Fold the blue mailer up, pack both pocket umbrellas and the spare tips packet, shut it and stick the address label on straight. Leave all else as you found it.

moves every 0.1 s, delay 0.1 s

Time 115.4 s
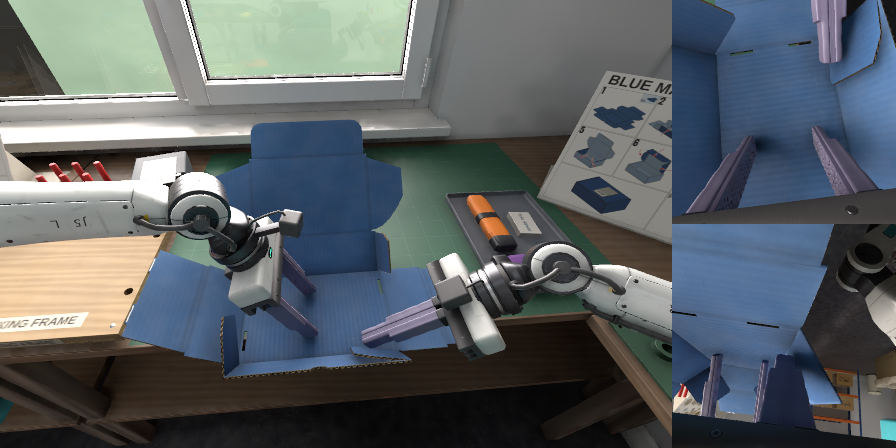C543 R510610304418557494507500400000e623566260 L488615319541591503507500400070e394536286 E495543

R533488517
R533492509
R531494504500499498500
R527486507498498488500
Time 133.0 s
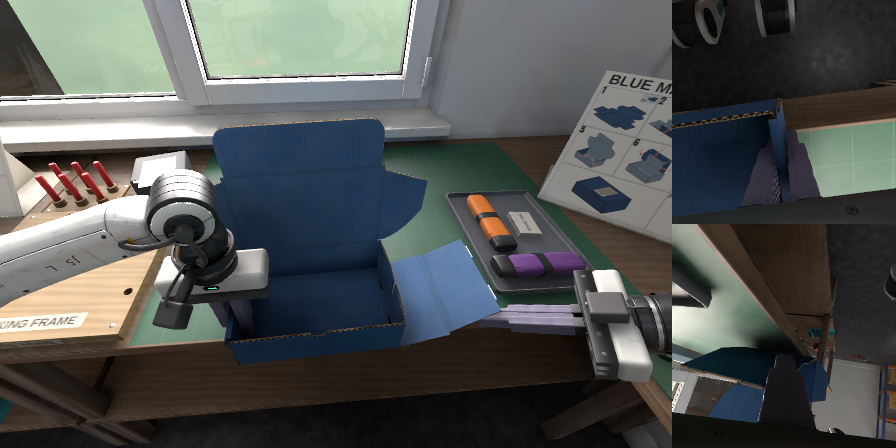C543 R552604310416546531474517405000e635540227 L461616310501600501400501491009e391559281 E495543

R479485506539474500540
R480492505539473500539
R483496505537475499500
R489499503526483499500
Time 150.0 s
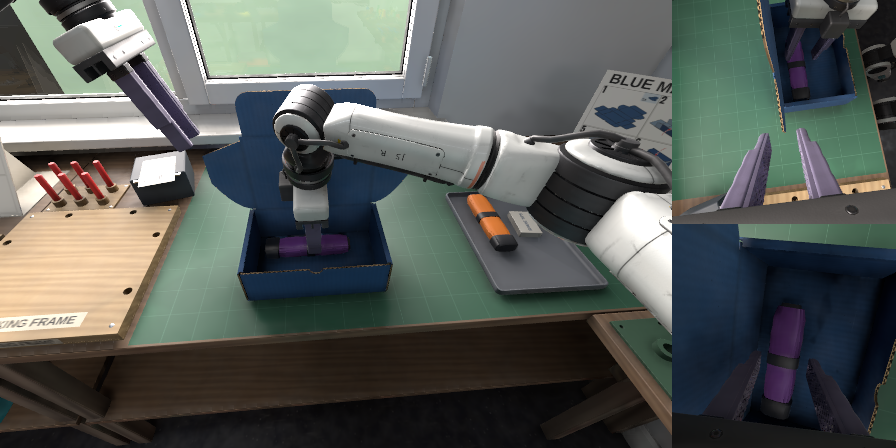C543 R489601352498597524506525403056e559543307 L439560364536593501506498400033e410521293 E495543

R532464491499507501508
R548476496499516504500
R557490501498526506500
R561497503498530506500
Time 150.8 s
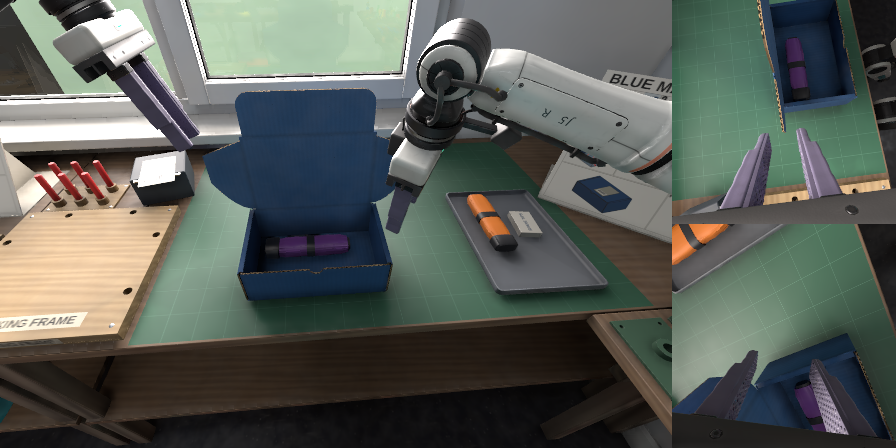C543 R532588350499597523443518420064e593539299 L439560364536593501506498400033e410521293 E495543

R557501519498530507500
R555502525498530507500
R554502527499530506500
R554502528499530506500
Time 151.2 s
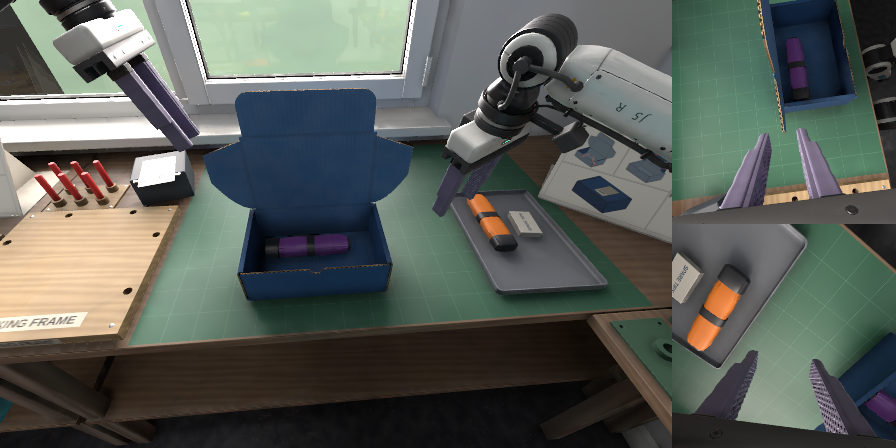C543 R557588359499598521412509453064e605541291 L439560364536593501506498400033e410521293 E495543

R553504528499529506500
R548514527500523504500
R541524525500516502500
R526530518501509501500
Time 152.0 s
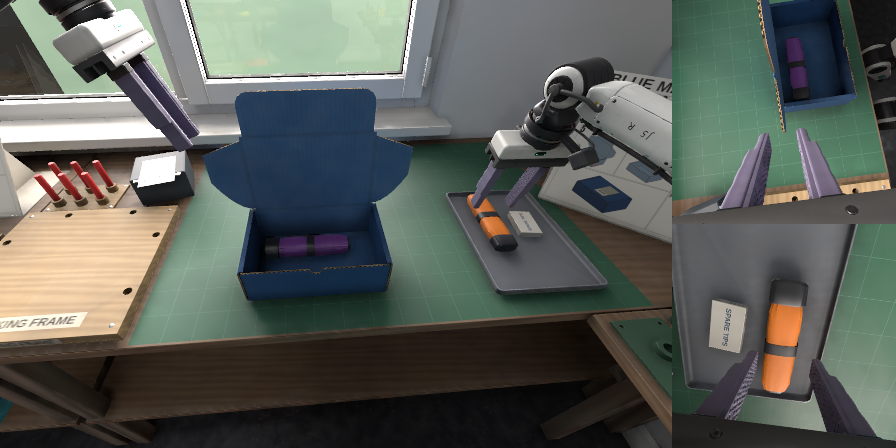C543 R584602374499598520400500496064e607546289 L439560364536593501506498400033e410521293 E495543

hold
R501497499
R502494497
R503496496
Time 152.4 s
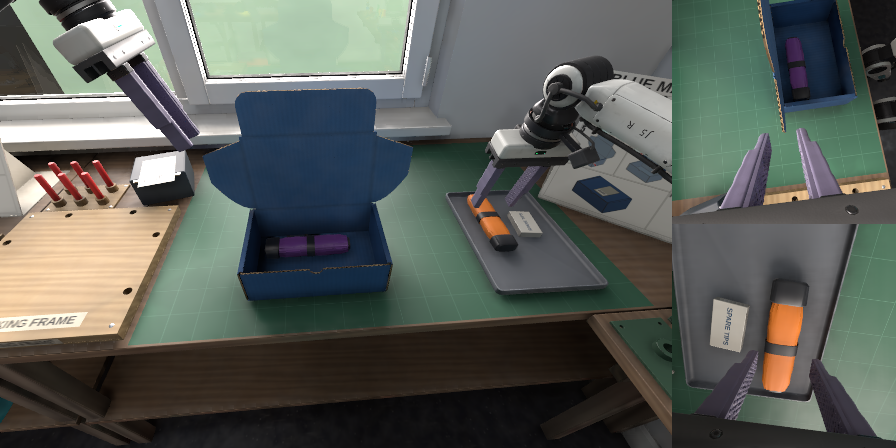C543 R584602374499598520400500496064e607546289 L439560364536593501506498400033e410521293 E495543

R504502497
R502512500
R500520503
R500524504
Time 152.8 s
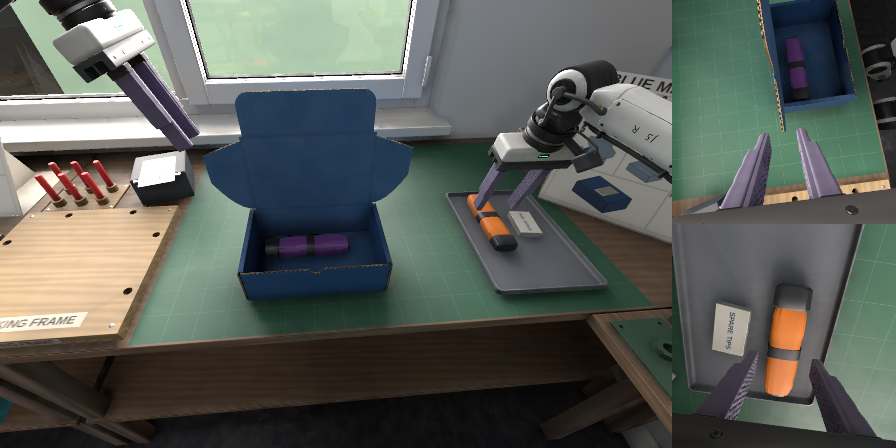C543 R585604373499598520400500496064e608546288 L439560364536593501506498400033e410521293 E495543

R500523505501500500494
R500514503
R500504501500500500494
R500499500500500500494
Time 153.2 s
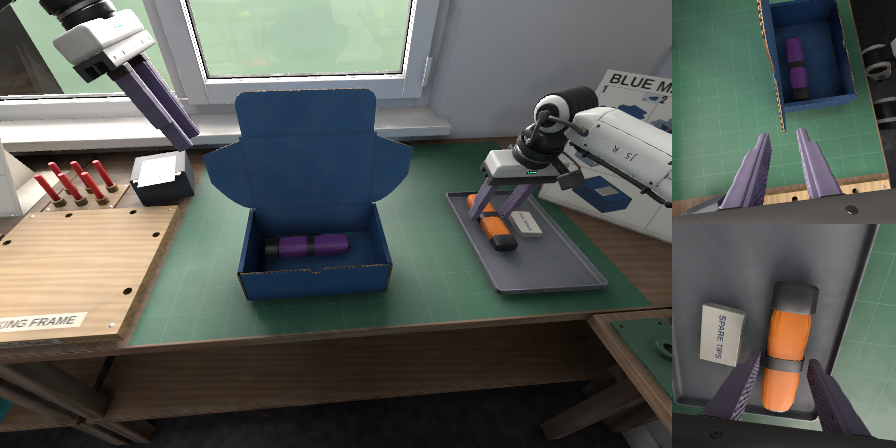C543 R585612375499598521400500495058e607549288 L439560364536593501506498400033e410521293 E495543

hold
R500500500500500500494
hold
R500500500500500500494
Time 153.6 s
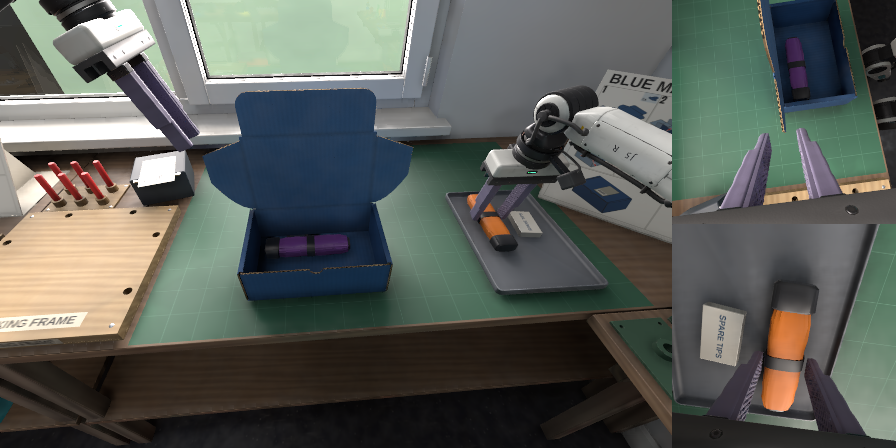C543 R585612375499598521400500495052e607549289 L439560364536593501506498400033e410521293 E495543

hold
R500500500500500500494
hold
R500500500500500500494
hold
R500500500500500500494
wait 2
R500499500
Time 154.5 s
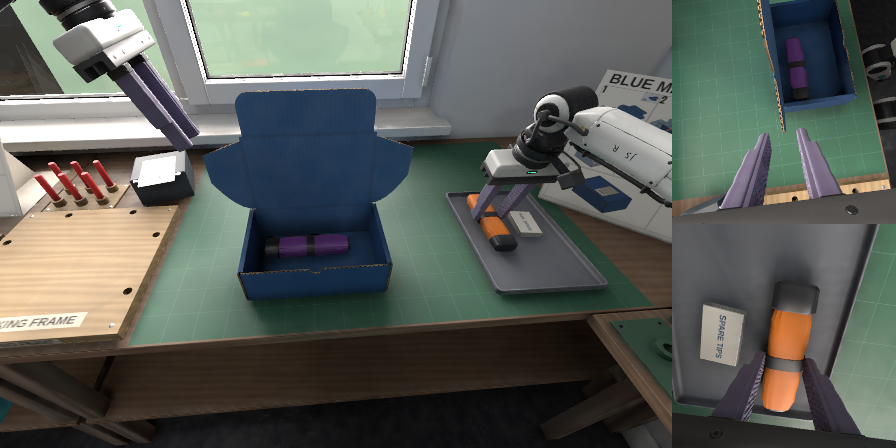C543 R585612375499598521400500495047e607549289 L439560364536593501506498400033e410521293 E495543

R500494500
R500487500
R500475500
R499465500
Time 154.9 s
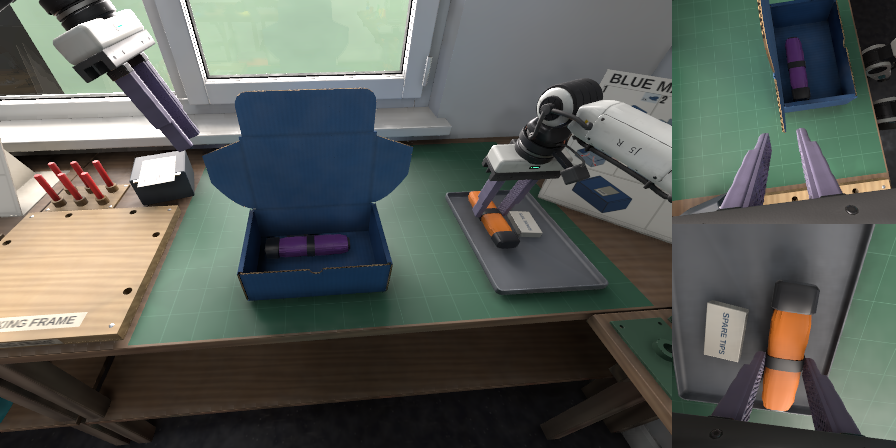C543 R585608375499598521400500495047e607548289 L439560364536593501506498400033e410521293 E495543

R496462500
R493465499
R495478499
R498492500
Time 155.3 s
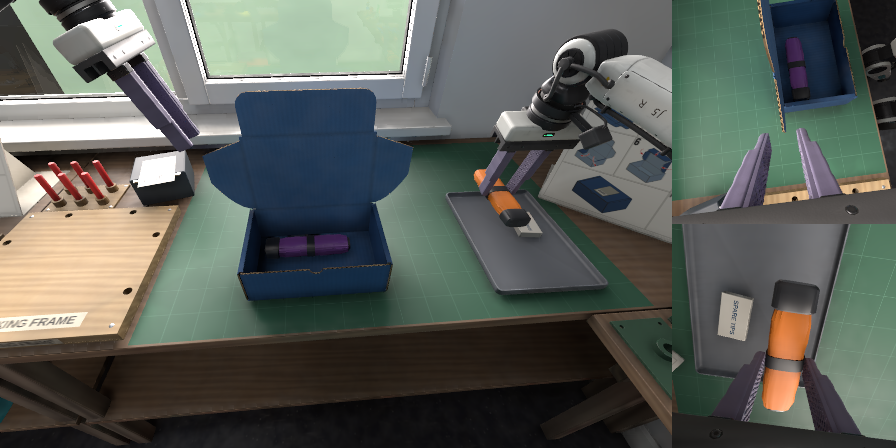C543 R583593375499598521400500495047e606542290 L439560364536593501506498400033e410521293 E495543

hold
hold
R485497483500487500500
R470494467500475500500
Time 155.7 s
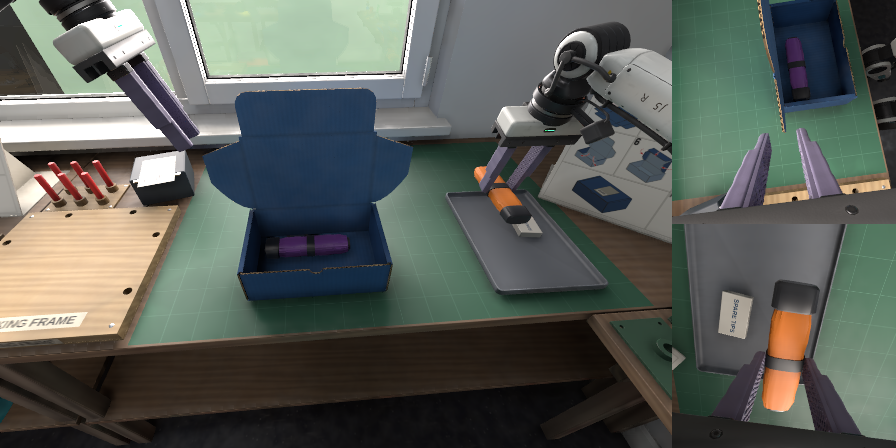C543 R582592374499598521400500493047e606542290 L439560364536593501506498400033e410521292 E495543

R467493460500471500500
R466493460499470501500
R465494461499470501500
R464494462499470500500
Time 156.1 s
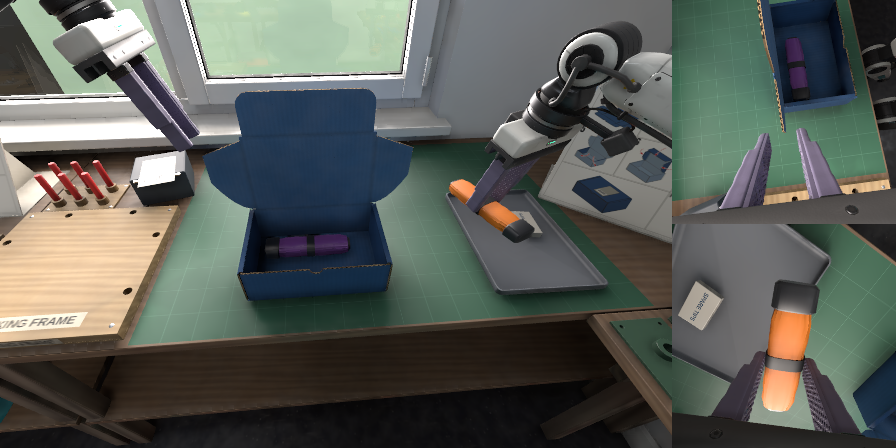C543 R567589357490598519413501451047e613543284 L439560364536593501506498400033e410521293 E495543

R460495467499470500500
R456496474499470500500
R451498483499470500500
R449498490499470500500e473498523
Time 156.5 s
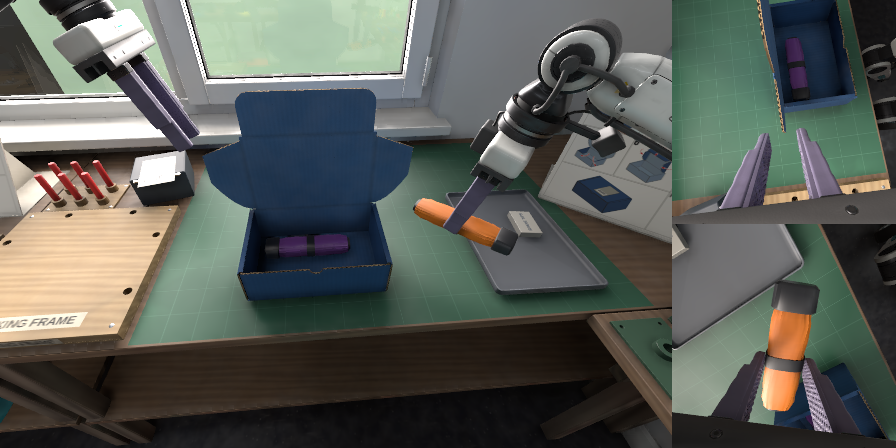C543 R549587345483598512444501417047e612543285 L439560364536593501506498400033e410521293 E495543

R448499493499470500500e470498523
R448499494500470501500e466500523
R448500495500471501500e463499522
R448499495500474501500
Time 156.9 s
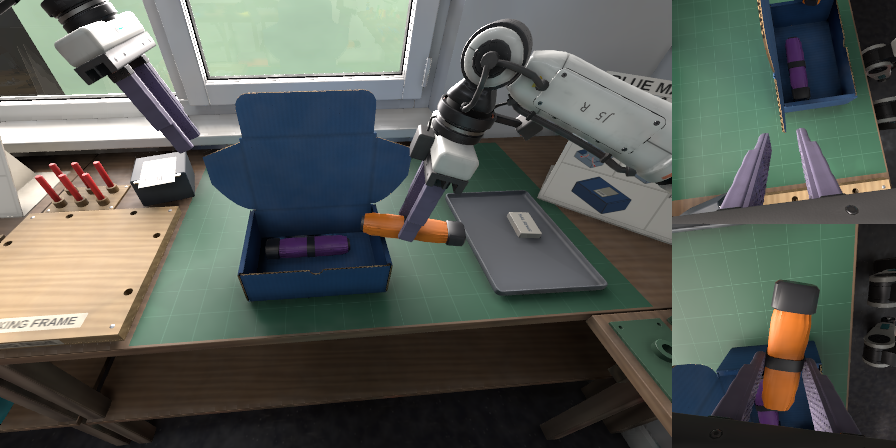C543 R526588342480598502487499401047e599544295 L439560364536593501506498400033e410521293 E495543

R444499494501484500500
R441500494501494500500
R441508494
R446518494
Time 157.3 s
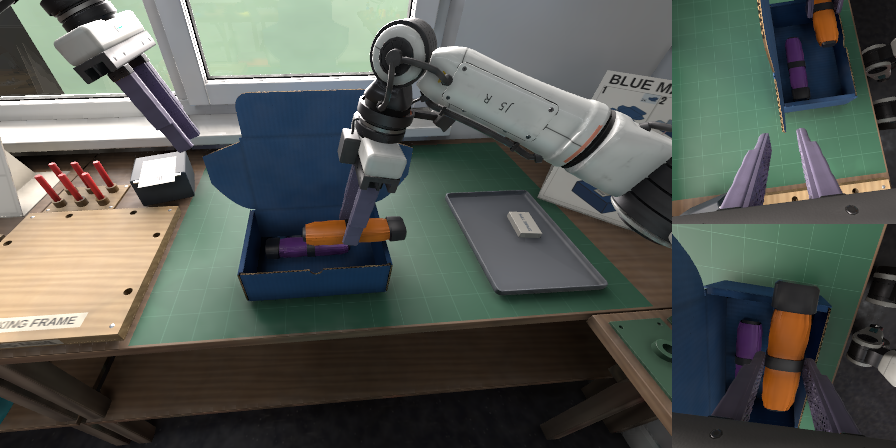C543 R501588340480598498507499400047e579542304 L439560364536593501506498400033e410521293 E495543

R464536496
R483550499
R495549500
R499538500500501501510
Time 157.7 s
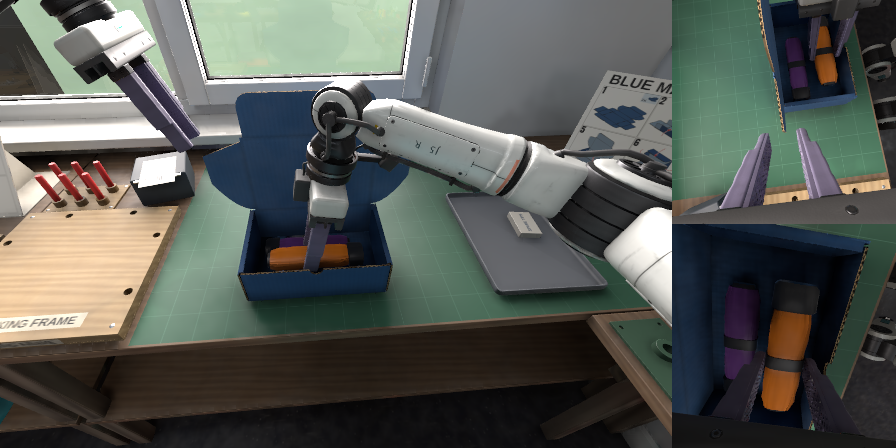C543 R487605339480598498507499400047e567548306 L439560364536593501506498400033e410521292 E495543

R500520500500501500509
R501506500
hold
hold
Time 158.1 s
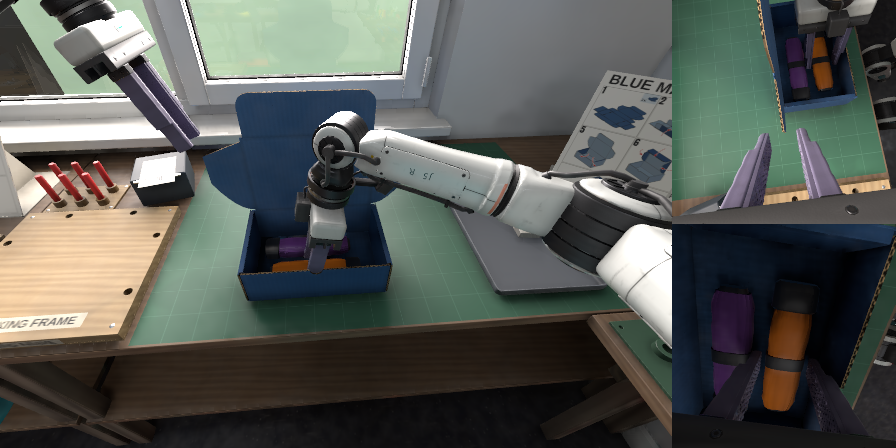C543 R487613339480598498507499400056e567553305 L439560364536593501506498400033e410521293 E495543

hold
R500487500
R500473500
R500466500
R503465501
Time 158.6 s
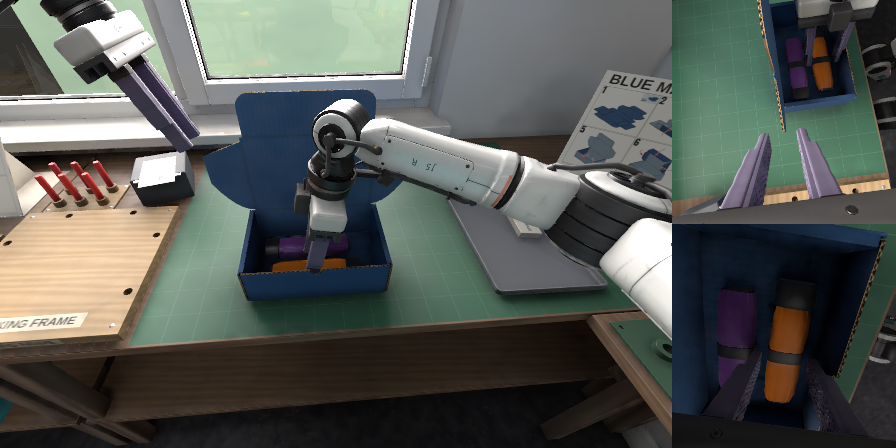C543 R487607339480598498506500400056e567550305 L439560364536593501506498400033e410521293 E495543

R519464504
R538465509500503500500
R553477512500513500500
R560491514500524500508
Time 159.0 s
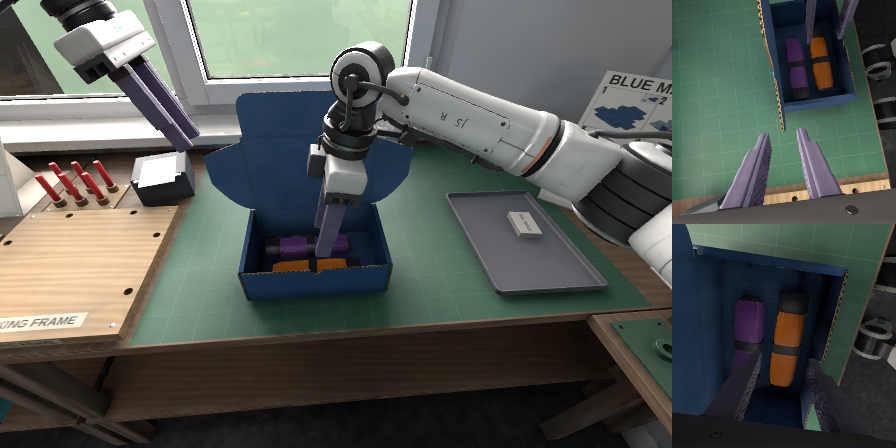C543 R496591341479598499505500400056e573543305 L439560364536593501506498400033e410521293 E495543

R563497515499529500500
R564497515499530500500
R563498515500530500500
R563499515500530499500
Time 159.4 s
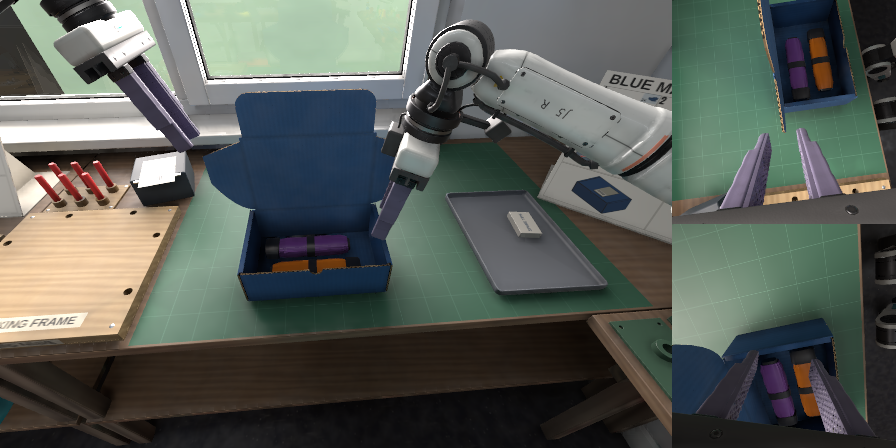C543 R523588346480598507464500407064e594543298 L439560364536593501506498400033e410521293 E495543

R563500516499530499500
R563502517499530499500
R563503517500530499500
R563504517500530500500
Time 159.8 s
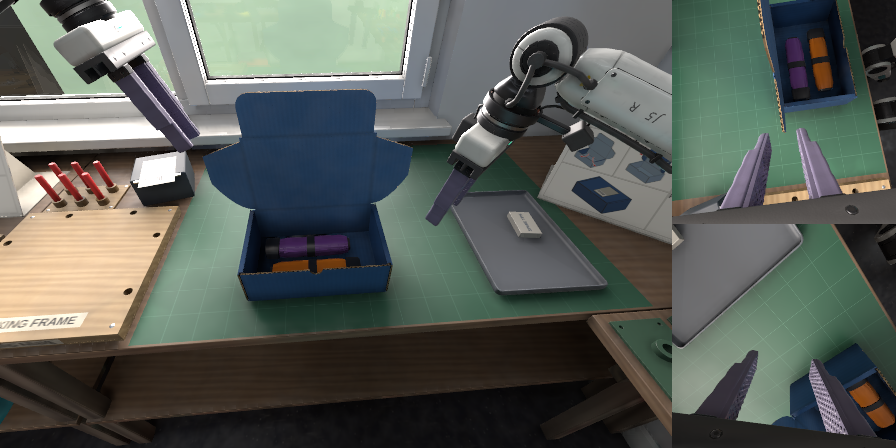C543 R551588353486598515426499432064e608542288 L439560364536593501506498400033e410521293 E495543

R563504517500530500500
R563504518500529499500
R563503518500529499500
R561506518501528499500
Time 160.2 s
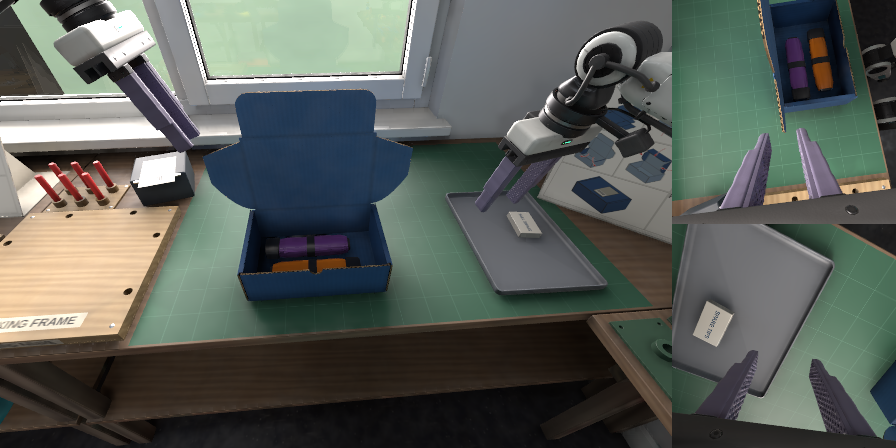C543 R576590359492598519406499467064e615542282 L439560364536593501506498400033e410521293 E495543

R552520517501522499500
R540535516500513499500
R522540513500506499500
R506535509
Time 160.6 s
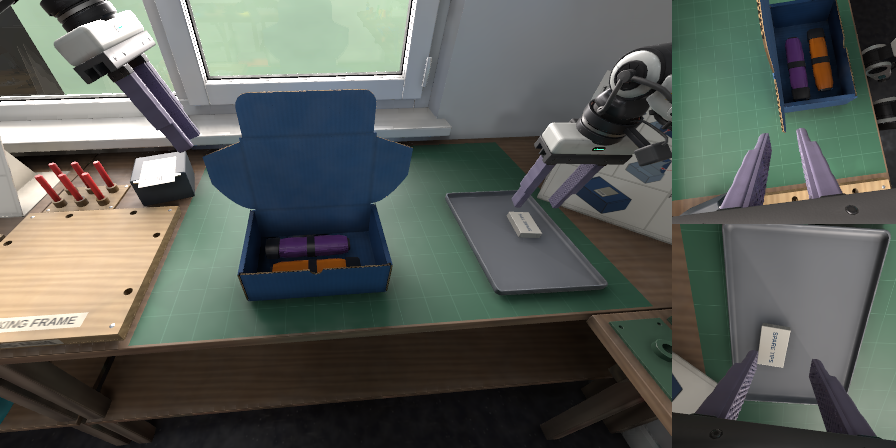C543 R602598367500598520400499505064e616544281 L439560364536593501506498400033e410521293 E495543

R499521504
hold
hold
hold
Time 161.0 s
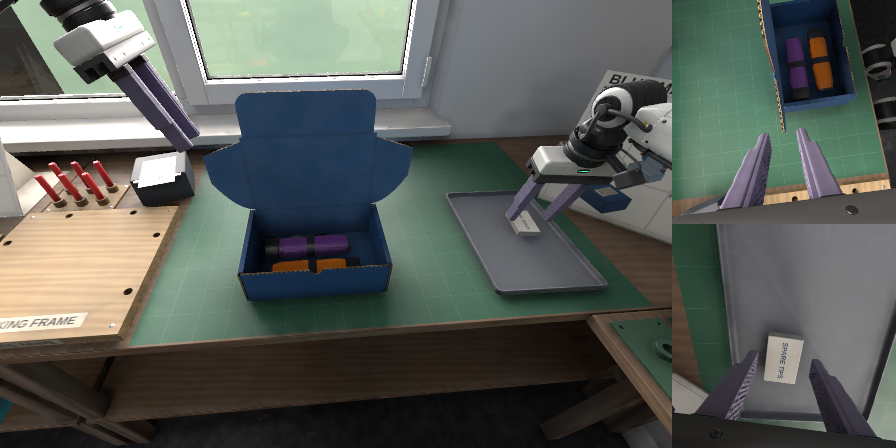C543 R604608369501598520400500507064e614547281 L439560364536593501506498400033e410521293 E495543

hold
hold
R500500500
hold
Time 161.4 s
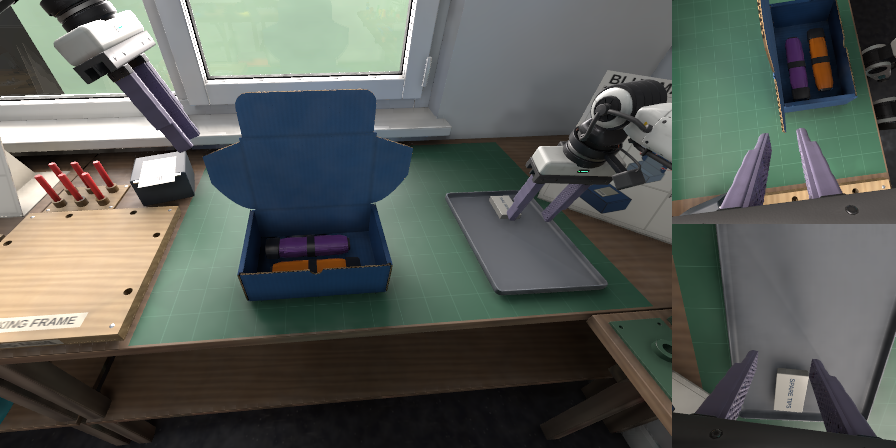C543 R604608369501598520400500506064e615547281 L439560364536593501506498400033e410521293 E495543

R500500501
R496497514506498500500
R489493533513496500500
R487494538514496500500
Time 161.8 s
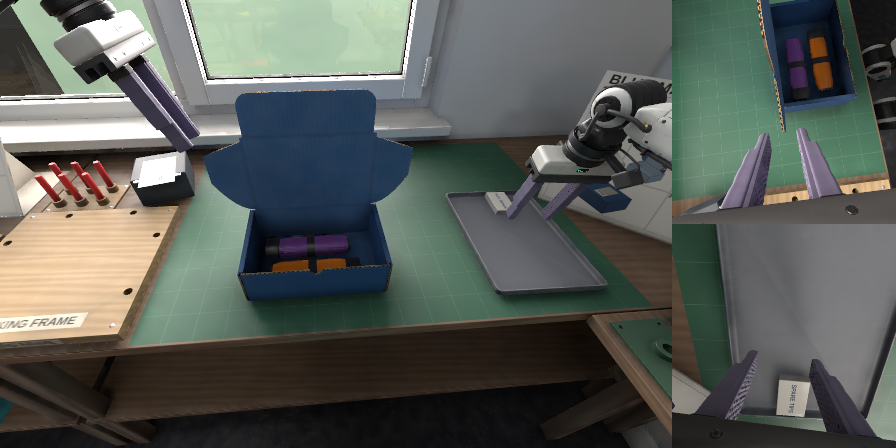C543 R603608372501597524400500505064e614547282 L439560364536593501506498400033e410521293 E495543

R490500531512497500500
R495507521508498500500
R499512512
R500514508
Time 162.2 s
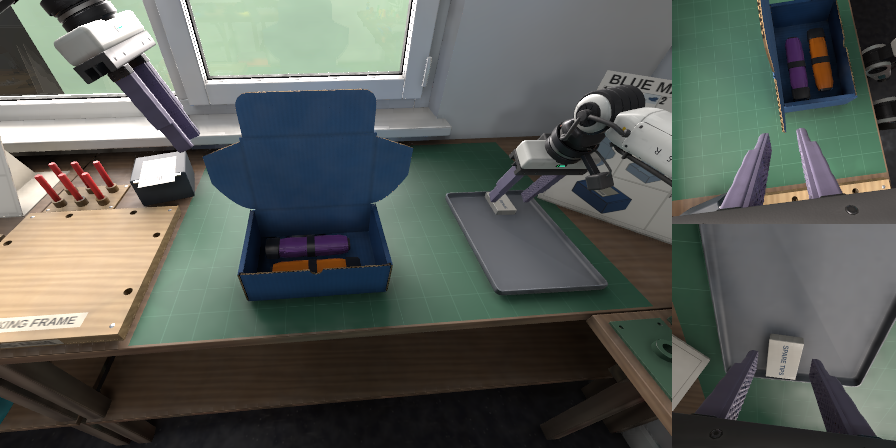C543 R599607385500592540400500500064e611550284 L439560364536593501506498400033e410521293 E495543

R499515506500500499496
R500511504
hold
hold
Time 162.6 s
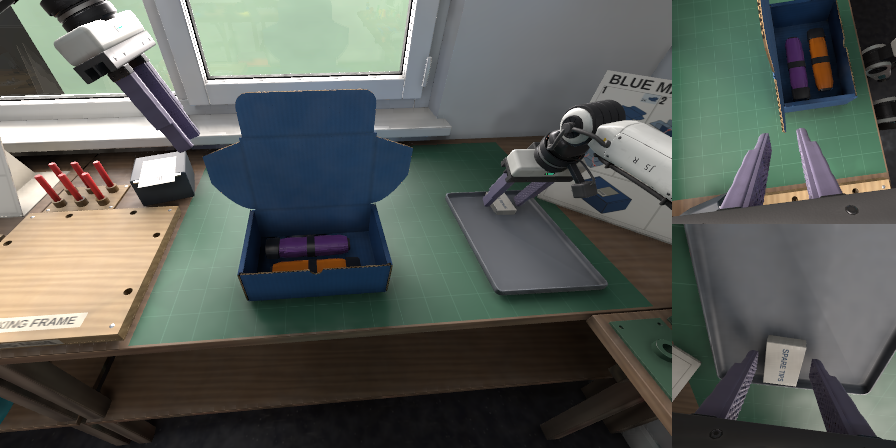C543 R599613388500592540400500500064e609552286 L439560364536593501506498400033e410521293 E495543

hold
R500500500500500500496
hold
R500500500500500500496
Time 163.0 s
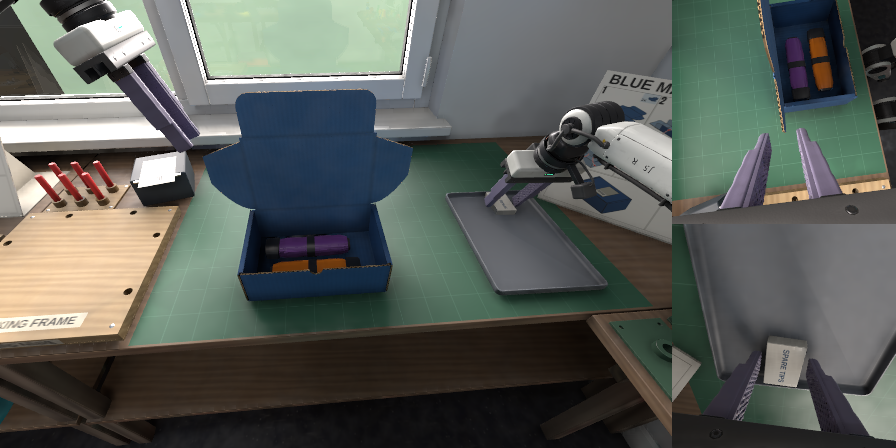C543 R599613388500592540400500500056e609552286 L439560364536593501506498400033e410521293 E495543

hold
R500500500500500500496
hold
R500500500500500500496
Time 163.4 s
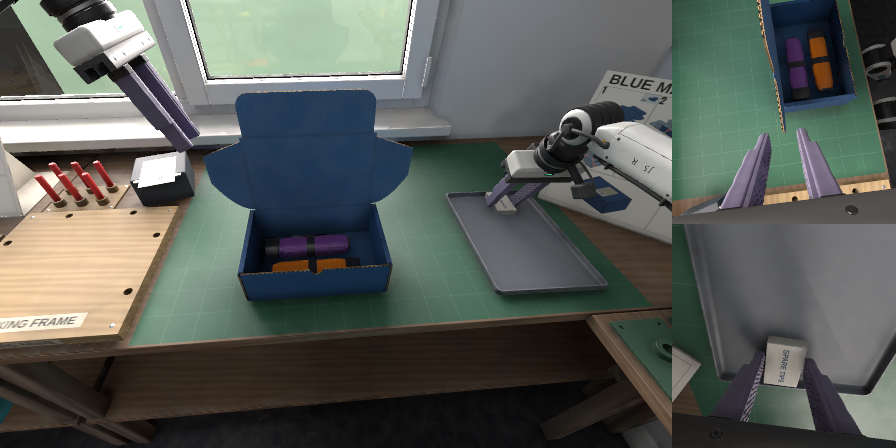C543 R599613388500592540400500500048e609552286 L439560364536593501506498400033e410521293 E495543

hold
R500500500500500500496
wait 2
R500500500500500500506
R500496500
R500490500
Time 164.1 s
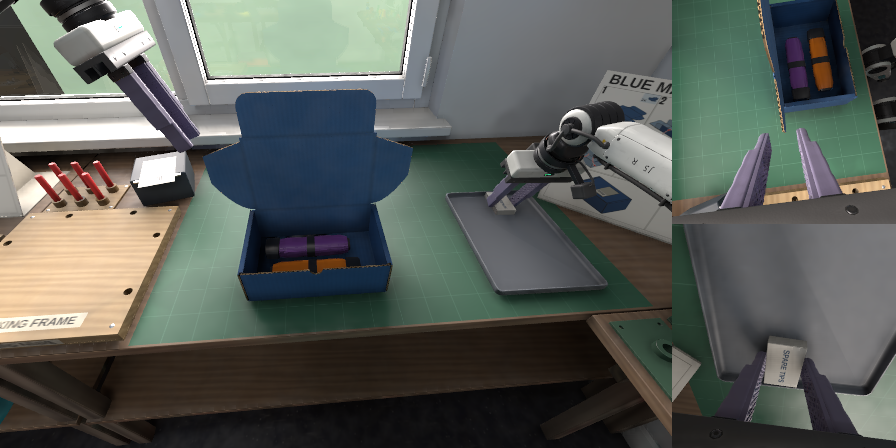C543 R599613388500592540400500500043e609552286 L439560364536593501506498400033e410521293 E495543

R500479501
R500469500
R497463500
R494463499
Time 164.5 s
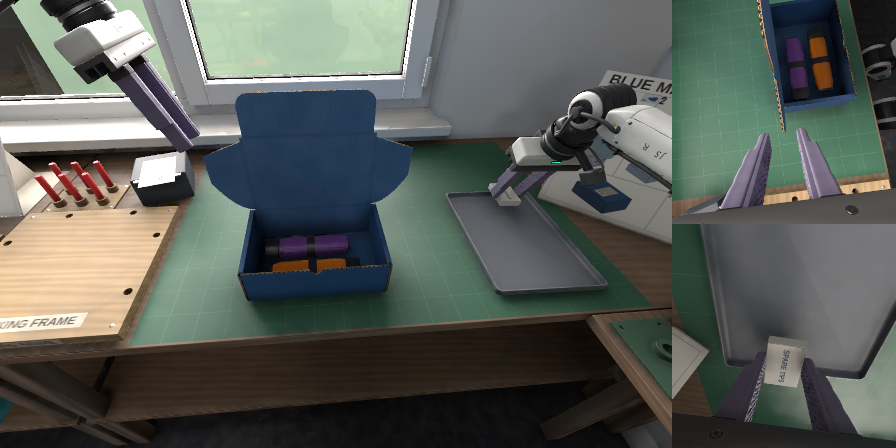C543 R599605388500591541400500500043e609548287 L439560364536593501506498400033e410521293 E495543

R494475499
R497490500
hold
hold
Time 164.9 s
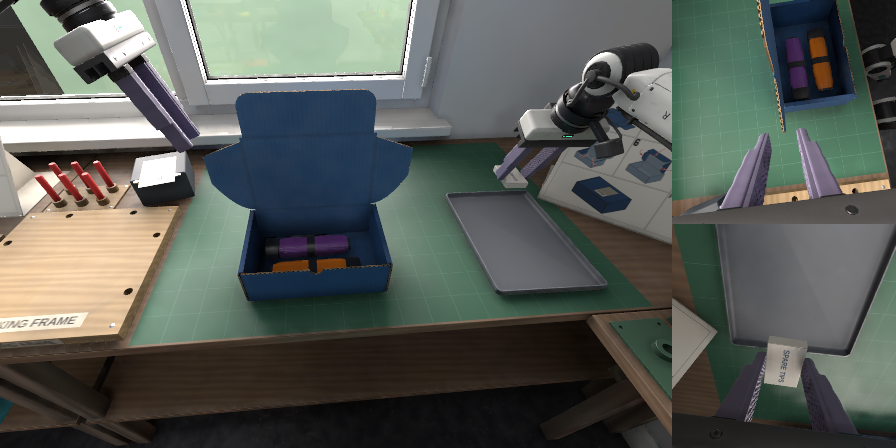C543 R597594388501592540400500500043e609544288 L439560364536593501506498400033e410521293 E495543

R484498483500487501500
R468495466500475501500
R464494459500472500500
R463495459499471500500
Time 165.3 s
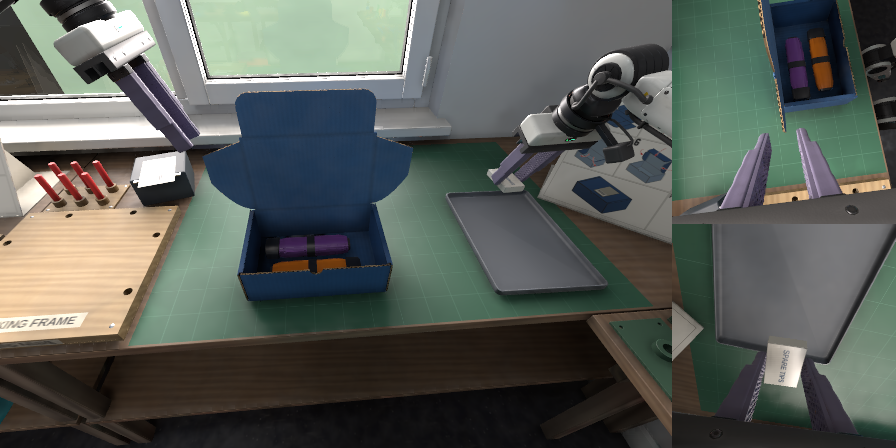C543 R590593381493591540402500482043e614545282 L439560364536593501506498400033e410521293 E495543

R463495460499470501500
R463495459499470501500
R463494459499471501500e508496490
R462495460499471500500
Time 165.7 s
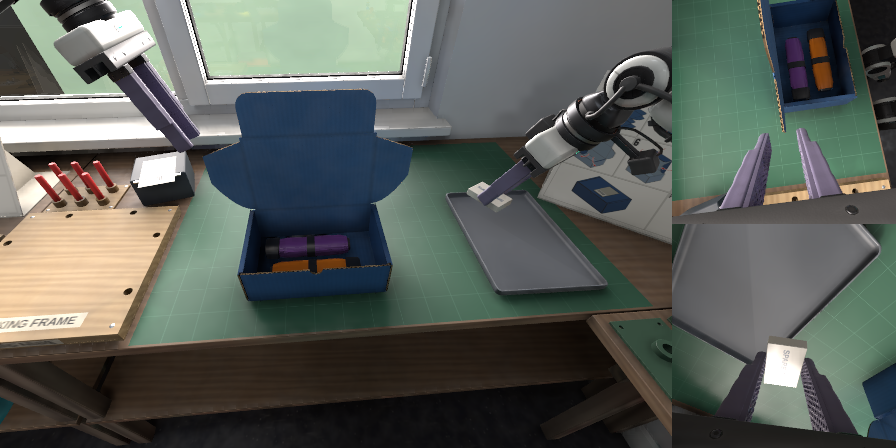C543 R574590364477591534419501442043e620545275 L439560364536593501506498400033e410521293 E495543

R460495463499471500500
R458496467499471501500
R452497477499470501500
R448498488499471500500
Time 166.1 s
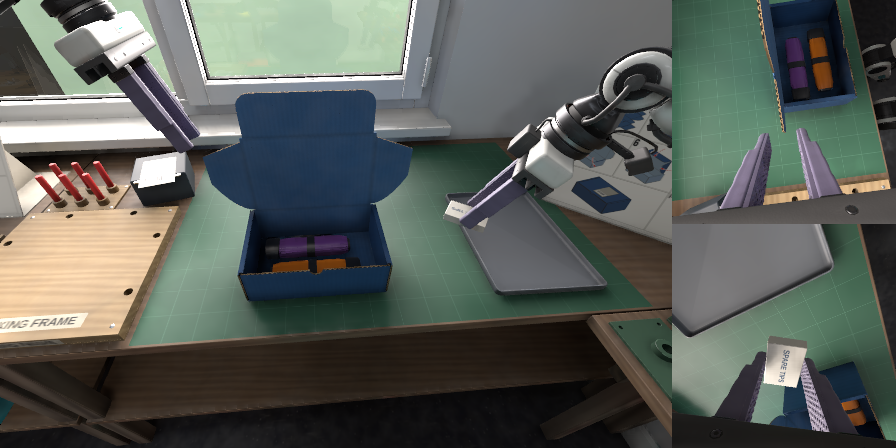C543 R557588348465591520451501413043e621545274 L439560364536593501506498400033e410521293 E495543

R446499496500471500500
R446500500500473501500
R444500501500479501500
R443500501501486500500
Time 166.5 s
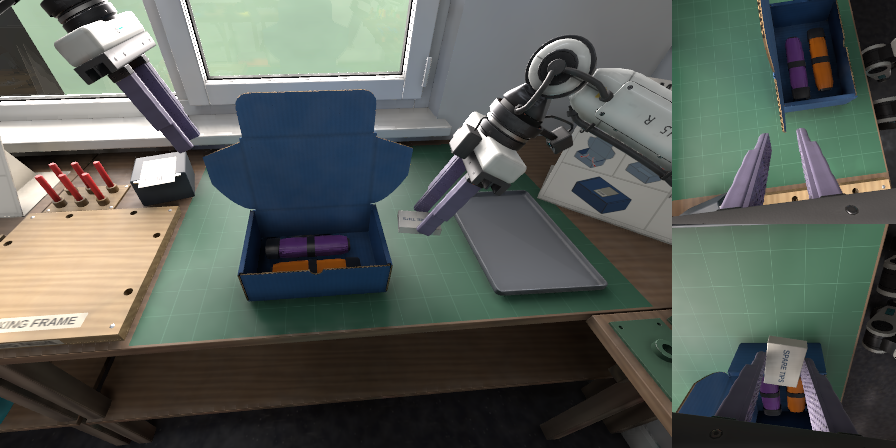C543 R533588345459591502493499400043e607547289 L439560364536593501506498400033e410521293 E495543

R442500501501493500500
R441500501
R440502502
R442507501
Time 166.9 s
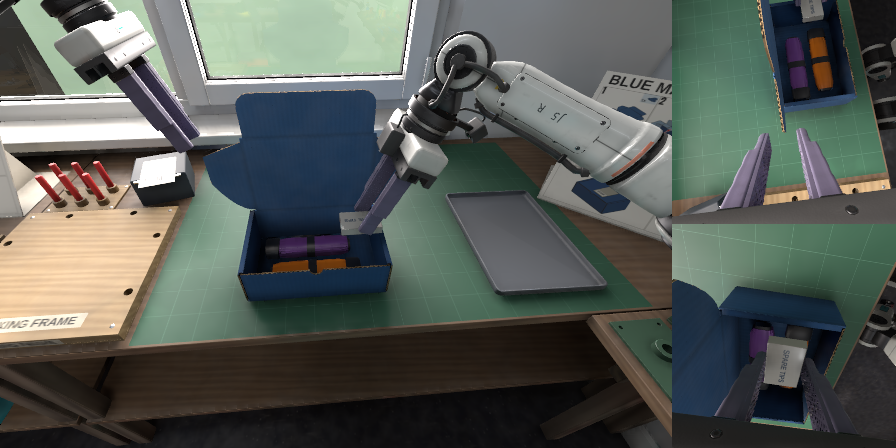C543 R507588346460591497507499400043e588547300 L439560364536593501506498400033e410521293 E495543

R456524501
R472540501
R487543500
R496535500500500500513
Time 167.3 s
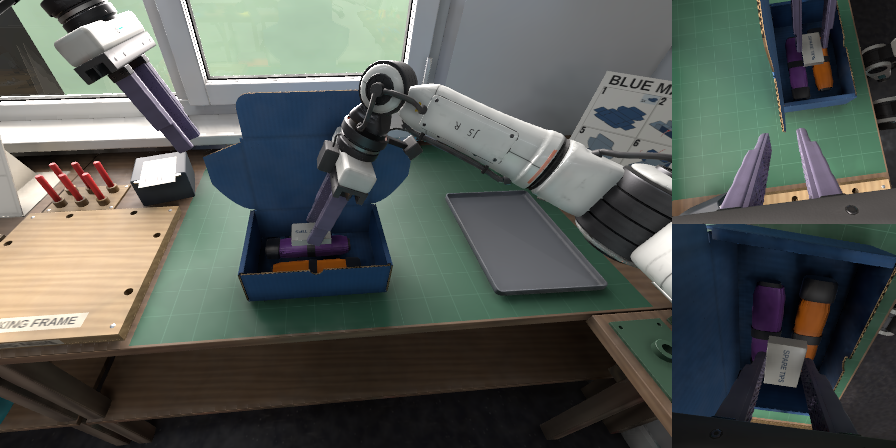C543 R488598347460591497507499400043e574550304 L439560364536593501506498400033e410521293 E495543

R500520500
hold
hold
hold
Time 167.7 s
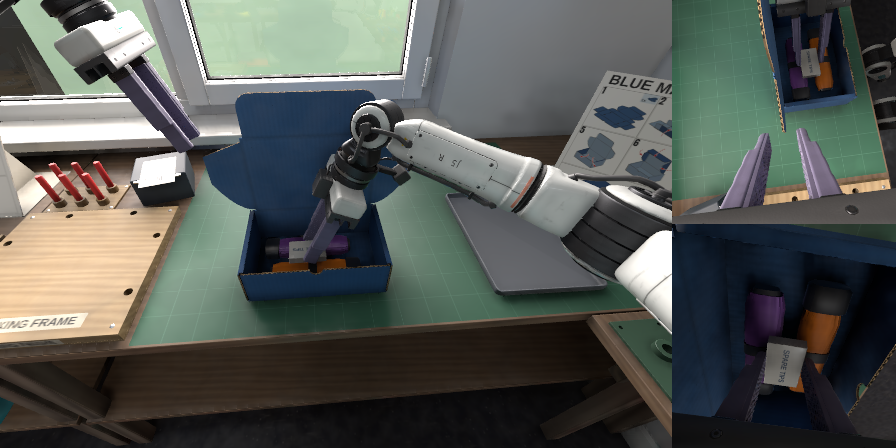C543 R486607347460591497507499400043e573555304 L439560364536593501506498400033e410521293 E495543

hold
hold
hold
R500487500
R500473501500500500496
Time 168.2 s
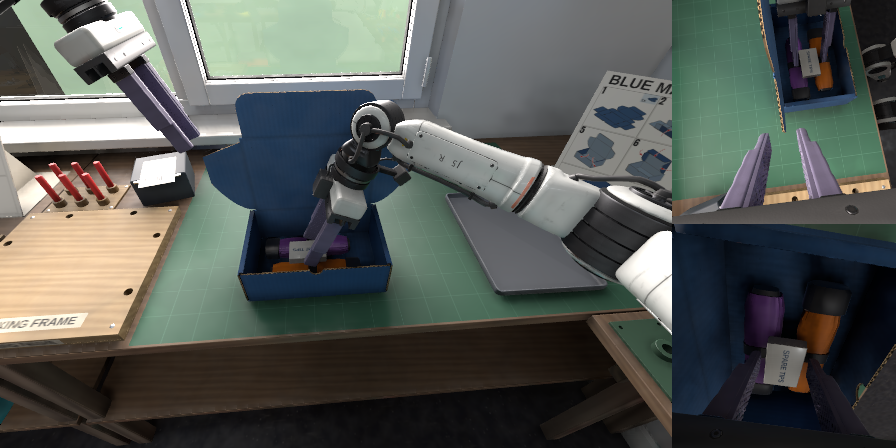C543 R487607347460592497507499400056e573555304 L439560364536593501506498400033e410521293 E495543

R502468501
R506467500
R511458502500500498496
R518451503500500496500
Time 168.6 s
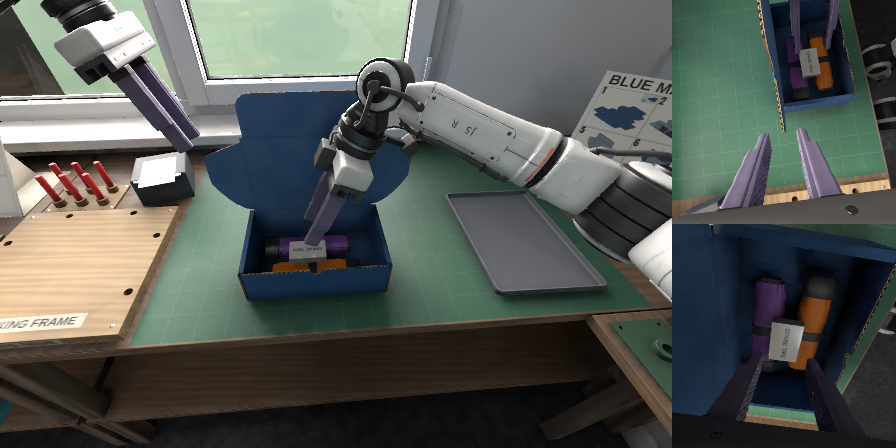C543 R488592347460592497507500400048e573548305 L439560364536593501506498400033e410521293 E495543

R529454505500500495496
R540461509500500494500
R546467511500500494496
R549470511500500494500
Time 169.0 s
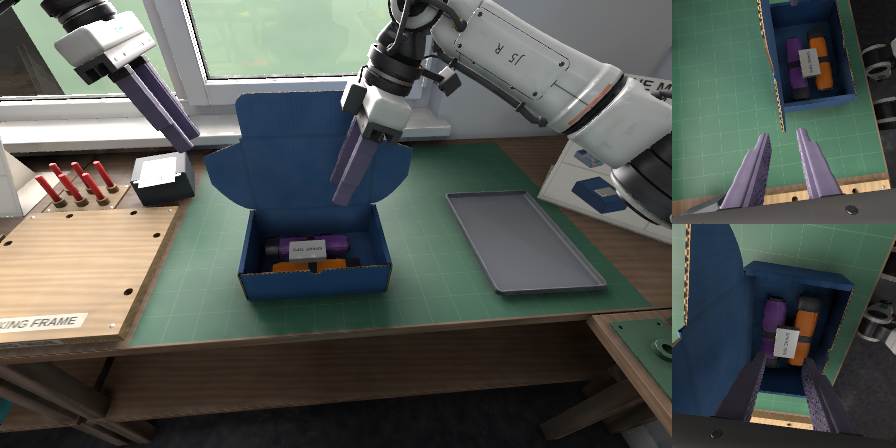C543 R503573350467594497506499400040e576537305 L439560364536593501506498400033e410521293 E495543

R550472511499499494496
R549474513499499494500e509474494
R542479524500500494496e496471497
R533485535500500494500e476475501
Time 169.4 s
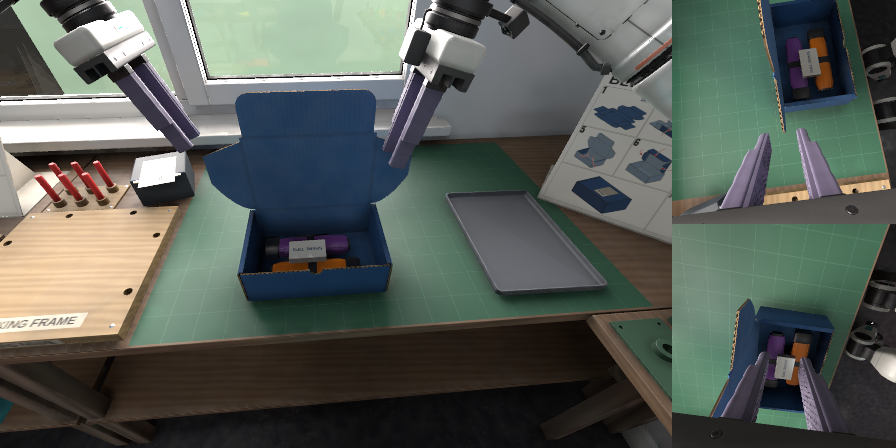C543 R524560355475597496507498400032e582526302 L439560364536593501507498400033e410521293 E495543

R517495536500500496500
R504504532
R499505519
R498503507
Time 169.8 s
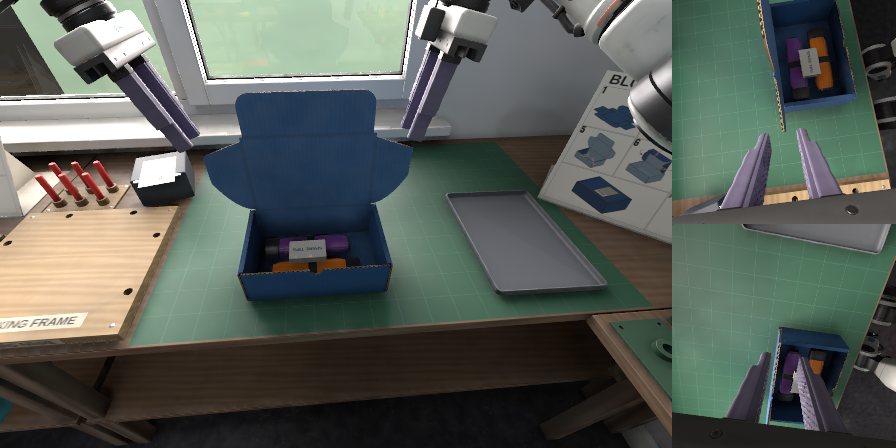C543 R531559369479598495507497400032e568518304 L439560364536593501506498400033e410521292 E495543

R499501502
hold
R499502501 L501502500
R496516500 L506514500
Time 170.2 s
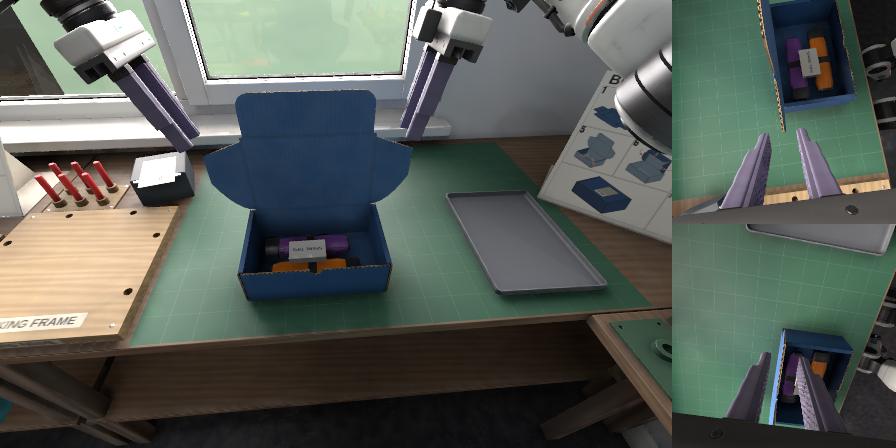C543 R531559370479598496507498400032e565518304 L439560364536593501506498400033e410521293 E495543

R493531499 L512528500
R493534499 L513531501
R495525499500500500492 L510524501500500500492
R497513499 L505513500
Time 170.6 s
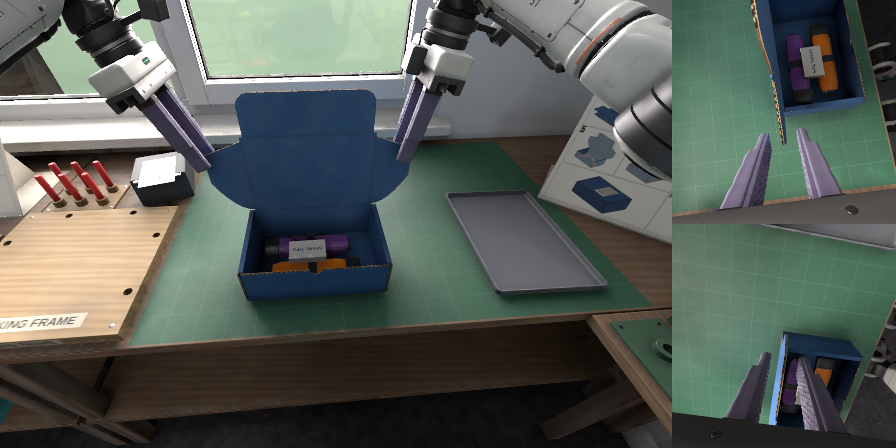C543 R528571370480598496507498400032e569524305 L444571364536593501506498400033e407527292 E495543

hold
L500500500500500500492
R501500500500500500492
L500499500500500500493
